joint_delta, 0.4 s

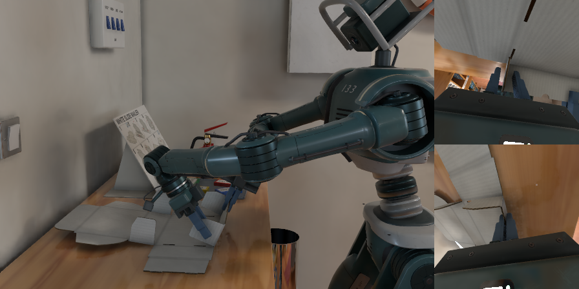R joints 63 31 -84 120 -138 93 -2, 413 -74 48, 40 -1 -92, -92 4 -40, 3. L joints 76 16 -89 58 -78 106 -138, 459 112 46, -56 2 -83, -4 -100 1, 26. Torso joints 433. Base. Camera 387 1220 480, 4 -98 -19, -100 -5 1

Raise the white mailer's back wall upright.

R500499500497504500497497 L511496505488502508498500 B500500500
